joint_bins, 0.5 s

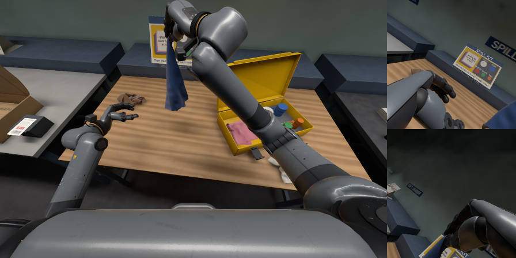R joints 48 21 -33 119 12 -62 37, 593 72 497, 60 42 -68, 57 38 73, 0, tips 16 40 125, 24 53 125, 6 50 126, -14 43 56. L joints -21 31 4 131 44 -36 66, 523 278 224, 49 -78 -40, -85 -53 1, 44, tips 17 -16 124, 26 -77 125, 6 -77 125, -13 -40 67. Torso joints 716. Base. Head 0 55. Camera 122 0 660, 57 0 -82, 0 -100 0

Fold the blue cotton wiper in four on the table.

126 150 143 129 208 165 85 0 128 128 128 128 128 128 128 128 128 128 128 128 131 151 131 119 178 140 106 117 128 128 128 128 128 128 128 128 128 128 128 128 128 128 128 128 128 128
